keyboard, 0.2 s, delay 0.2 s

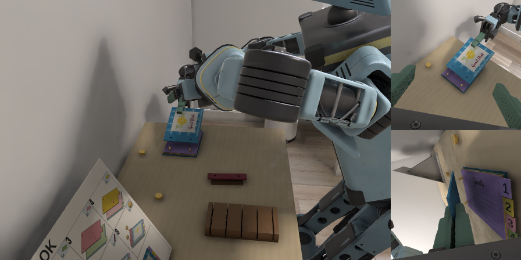R -70 654 1214, -15 30 -94, 4 95 29, 2. L -20 451 929, -35 58 73, 92 7 39, 110. Base. Camera 1537, -1 52 86, 100 2 0

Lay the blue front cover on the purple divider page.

R> a2 f3 s9 x2
